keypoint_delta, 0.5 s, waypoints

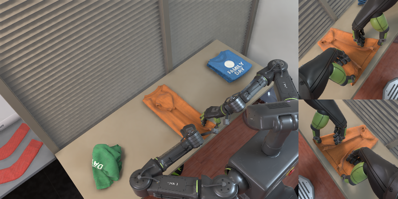R 177 1271 768, -5 99 -10, -91 0 42, 46, tips 15 17 124, 21 77 125, 4 77 125, -13 78 122, -27 80 109. L 83 1269 697, 10 99 4, 24 1 -97, 45, tips 15 -17 124, 21 -77 125, 4 -77 125, -13 -77 122, -28 -80 109. Base. Camera 1290, -9 79 60, 99 12 0

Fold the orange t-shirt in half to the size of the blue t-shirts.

R500503499504501498496501502t500500500i500500500m500500500r500500500l500500500 L501507500500500496498500505t500499500i500500500m500499500r500499500l500500500
